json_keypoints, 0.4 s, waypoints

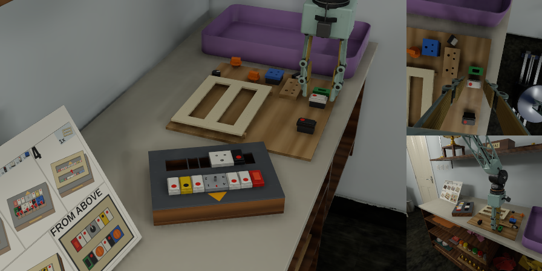R 851 -332 61, 0 1 -100, -100 -3 0, 59. Base. Camera 614 936 758, 35 -75 -56, -91 -41 -1
{"arm": {"points": [850.9, -332.9, 180.8, 890.0, -331.1, 60.7, 811.2, -333.1, 60.9]}, "base": [0.0, 0.0, 0.000]}

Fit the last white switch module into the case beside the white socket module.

{"arm": {"points": [850.8, -333.0, 175.3, 890.3, -331.1, 55.4, 811.5, -333.1, 55.3]}, "base": [0.0, 0.2, 0.000]}
